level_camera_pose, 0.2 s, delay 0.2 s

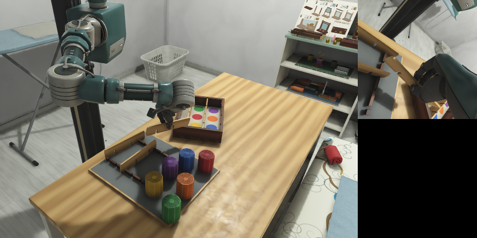R -20 578 811, 14 98 16, -58 -5 81, 0, tips 17 40 123, 21 55 122, 3 53 120, -10 40 66, -21 39 59. Base. Camera 689, 2 56 83, 100 -4 0
R495644453514598516442495581000t500500500i500500500m500500500r500500500l500500500 B500500500

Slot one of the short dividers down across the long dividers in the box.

R512645480519598503472502596000t503520492i499490496m501493496
